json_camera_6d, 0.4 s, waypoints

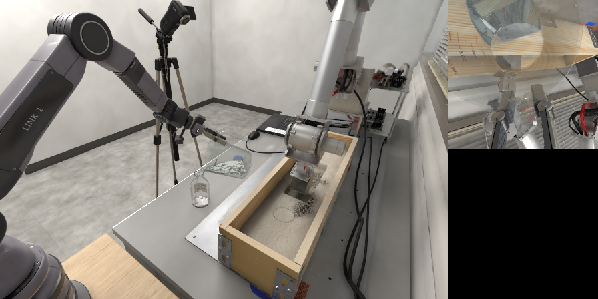R -9 -33 729, 85 43 31, -8 -49 87, 20. Camera 593, 0 -87 -49
{"arm": {"position": [-0.009, -0.033, 0.729], "rotation": [-0.523, 0.761, 0.383, -0.077, -0.490, 0.869], "gripper": 0.020}}

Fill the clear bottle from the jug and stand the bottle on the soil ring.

{"arm": {"position": [-0.010, -0.034, 0.729], "rotation": [-0.513, 0.766, 0.386, -0.076, -0.489, 0.869], "gripper": 0.001}}
